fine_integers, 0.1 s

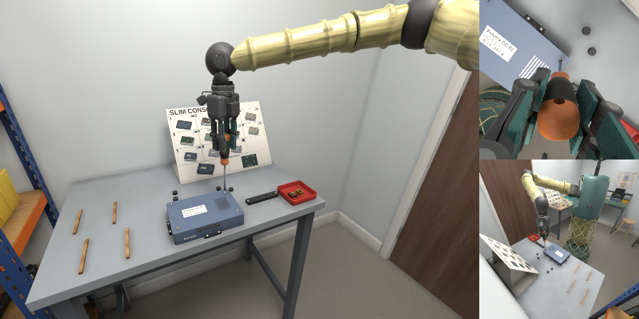R 757 -342 219, -2 1 -100, -5 -100 -1, 30. Base. Camera 329 110 472, 57 -70 -44, -77 -63 1
75652,-34187,21942,-31282,852,284,3006,0,0,0

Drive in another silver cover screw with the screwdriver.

75616,-34112,21502,-30243,7996,112,2160,2,1,-4
